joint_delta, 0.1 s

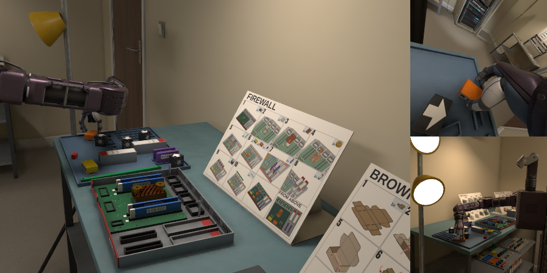R joints 76 30 -85 83 112 -69 -66, 473 -17 41, -1 0 -100, -38 92 0, 47, tips 13 9 105, 20 69 106, 5 70 105, -9 34 55, -18 33 50. Torso joints 649. Base. Camera -373 -1228 554, 74 58 -34, 63 -78 4

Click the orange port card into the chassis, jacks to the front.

R490497499492495505491499t500500500i500500500m500500500r500500500l500500500
